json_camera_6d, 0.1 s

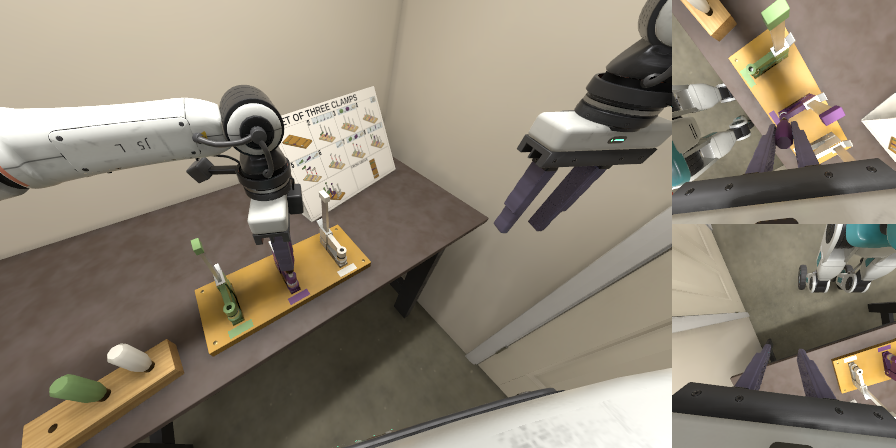R 301 -3 376, 0 69 72, -100 5 -6, 50. L -96 63 448, 0 69 72, -15 -71 69, 27. Base. Camera 1336, 0 -70 -72
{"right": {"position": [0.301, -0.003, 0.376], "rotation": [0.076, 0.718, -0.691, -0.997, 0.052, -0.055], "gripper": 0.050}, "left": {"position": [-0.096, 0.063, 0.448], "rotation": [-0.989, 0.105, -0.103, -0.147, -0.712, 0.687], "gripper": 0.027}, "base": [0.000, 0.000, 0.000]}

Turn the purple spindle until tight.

{"right": {"position": [0.301, -0.003, 0.376], "rotation": [0.076, 0.718, -0.692, -0.997, 0.052, -0.055], "gripper": 0.050}, "left": {"position": [-0.096, 0.063, 0.448], "rotation": [-1.000, -0.001, 0.000, 0.001, -0.720, 0.694], "gripper": 0.000}, "base": [0.000, 0.000, 0.000]}
